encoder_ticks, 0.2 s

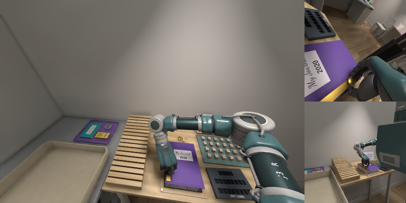R joints 88 29 -104 102 113 -100 -130, 388 -77 76, 1 0 -100, -92 -38 -1, 22, tips 15 26 124, 24 65 126, 6 62 125, -10 40 66, -21 39 60. Torso joints 646. Base. Camera 142 0 608, 84 0 -55, 0 -100 0
3048,2382,870,3205,3331,909,567,22,15,26,124,24,65,126,6,62,125,-10,40,66,-21,39,60,646,0,0,2048

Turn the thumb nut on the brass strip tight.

3017,2468,909,3202,3391,1022,789,3,17,46,119,22,55,123,6,57,122,-10,40,63,-21,39,58,647,0,0,2048
